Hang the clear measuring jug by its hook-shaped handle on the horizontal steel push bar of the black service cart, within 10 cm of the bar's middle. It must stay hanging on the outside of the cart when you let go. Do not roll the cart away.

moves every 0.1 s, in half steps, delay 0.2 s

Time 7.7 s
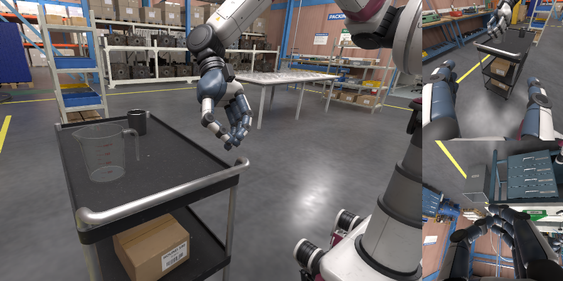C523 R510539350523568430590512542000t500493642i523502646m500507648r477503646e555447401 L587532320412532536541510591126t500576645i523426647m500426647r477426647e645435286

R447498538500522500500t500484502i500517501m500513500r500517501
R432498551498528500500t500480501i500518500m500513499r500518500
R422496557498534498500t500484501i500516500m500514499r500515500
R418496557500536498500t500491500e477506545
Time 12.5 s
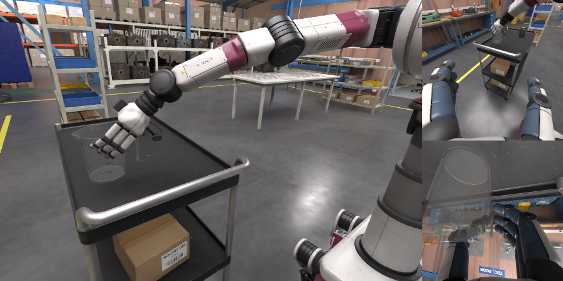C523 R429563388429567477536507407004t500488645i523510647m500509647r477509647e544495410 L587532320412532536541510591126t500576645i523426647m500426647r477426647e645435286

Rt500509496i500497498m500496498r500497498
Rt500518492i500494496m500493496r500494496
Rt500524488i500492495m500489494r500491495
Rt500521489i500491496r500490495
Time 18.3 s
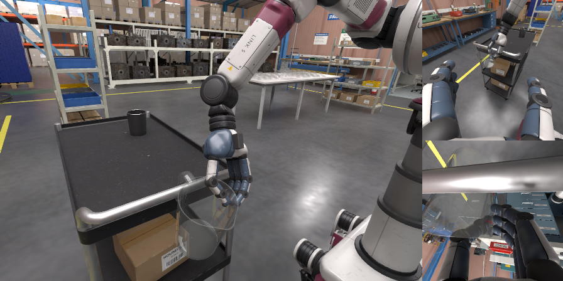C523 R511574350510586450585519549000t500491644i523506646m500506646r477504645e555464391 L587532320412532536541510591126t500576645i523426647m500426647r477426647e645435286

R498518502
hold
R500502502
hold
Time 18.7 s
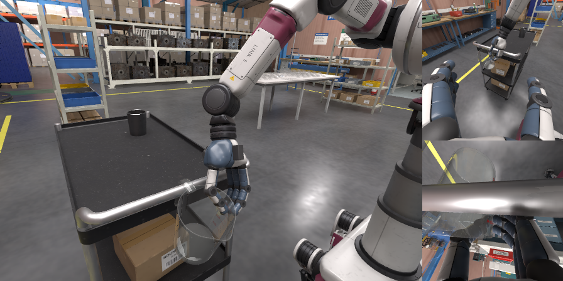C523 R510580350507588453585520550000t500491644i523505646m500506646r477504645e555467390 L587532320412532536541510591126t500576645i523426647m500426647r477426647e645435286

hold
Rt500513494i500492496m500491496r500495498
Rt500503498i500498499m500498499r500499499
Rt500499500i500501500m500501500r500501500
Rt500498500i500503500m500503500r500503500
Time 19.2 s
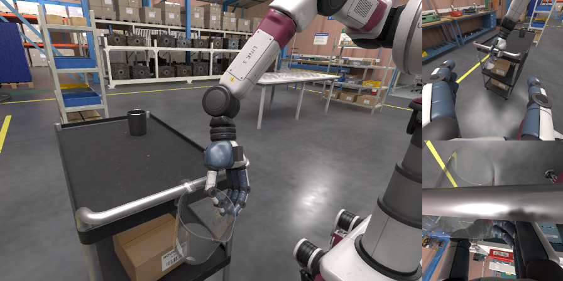C523 R510580351507588453585520549000t500491644i523505646m500506646r477504646e555468390 L587532320412532536541510591126t500576645i523426647m500426647r477426647e645435286

Rt500497500i500504500m500504500r500504500
Rt500495500i500506500m500507500r500507500
Rt500491500i500509501m500509500r500510501
Rt500494500i500508501r500509501
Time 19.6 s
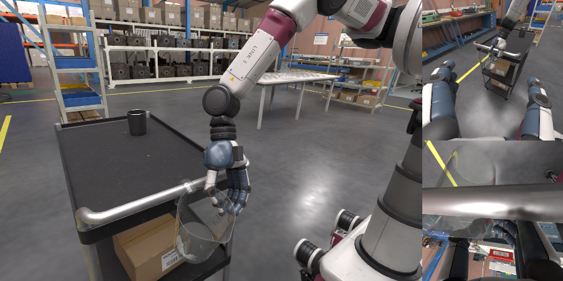C523 R510580351507588453585520549004t500488645i523509646m500509646r477507646e555467390 L587532320412532536541510591126t500576645i523426647m500426647r477426647e645435286

Rr500507501
Rt500498500
R502494498t500495500i500506500m500505500r500506500
R504474494t500486500i500513500m500513500r500513500
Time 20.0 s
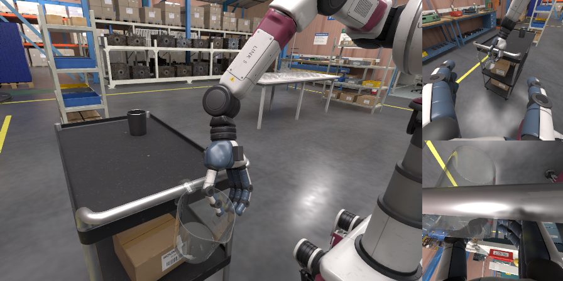C523 R510580351507588453585520549018t500481645i523517647m500517647r477517647e555467390 L587532320412532536541510591126t500576645i523426647m500426647r477426647e645435286

R509452491t500485500i500515500m500515500r500515500
R515434491
R520424497502500498500
R524422508
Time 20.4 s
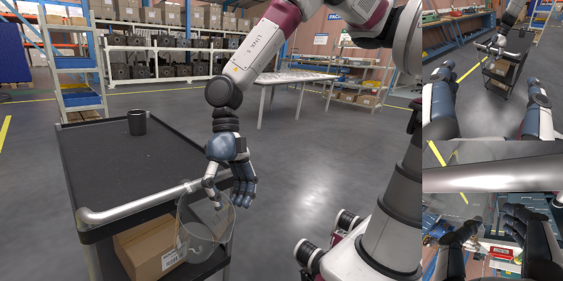C523 R511573349507588453585520549041t500470645i523529647m500529647r477529647e557463389 L587532320412532536541510591126t500576645i523426647m500426647r477426647e645435286

R529428516e527428510
R528436524
R526446528
R524456526
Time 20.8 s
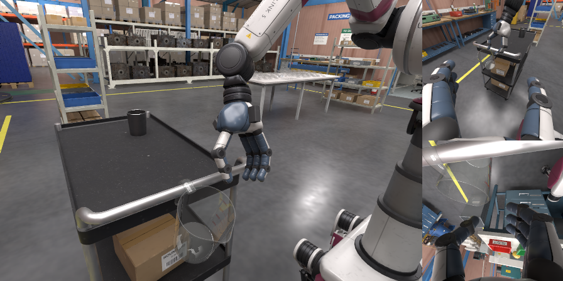C523 R517557351507588453585520549050t500466645i523533647m500533647r477533647e563448389 L587532320412532536541510591126t500576645i523426647m500426647r477426647e645435286

R521468519
R511484511
hold
hold
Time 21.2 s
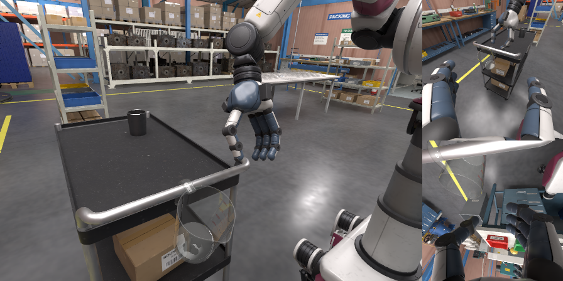C523 R522548356507588453585520549050t500466645i523533647m500533647r477533647e568437392 L588532320412532536541510591126t500576645i523426647m500426647r477426647e645435286

hold
hold
hold
hold
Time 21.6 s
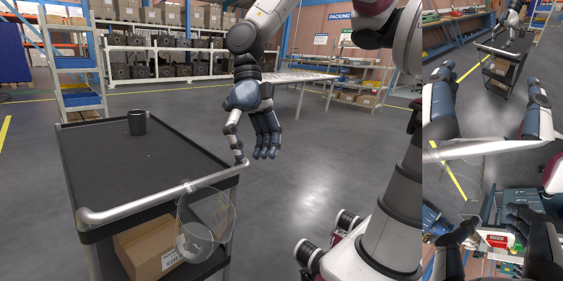C523 R522548356507588454585519550050t500466645i523533647m500533647r477533647e568436392 L587532320412532536541510591126t500576645i523426647m500426647r477426647e645435286

R500500500
hold
hold
hold
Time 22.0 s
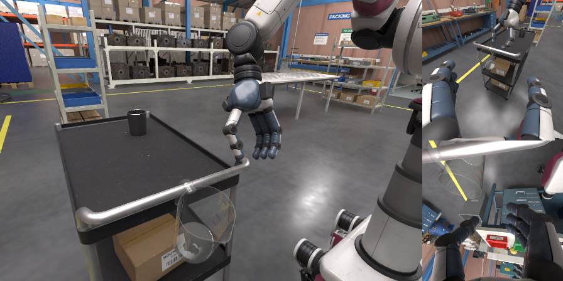C523 R522548356507588454585519550050t500466645i523533647m500533647r477533647e568437392 L587532320412532536541510591126t500576645i523426647m500426647r477426647e645435286

hold
hold
hold
hold
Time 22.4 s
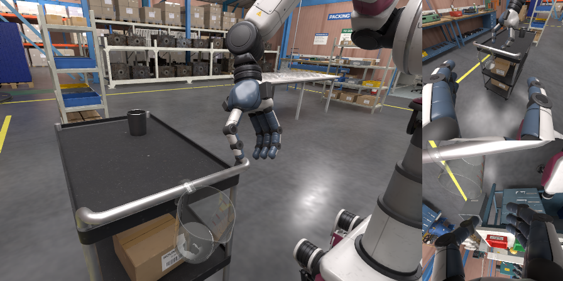C523 R522548356507588454585519550050t500466645i523533647m500533647r477533647e568436392 L587532320412532536541510591126t500576645i523426647m500426647r477426647e645435286

done
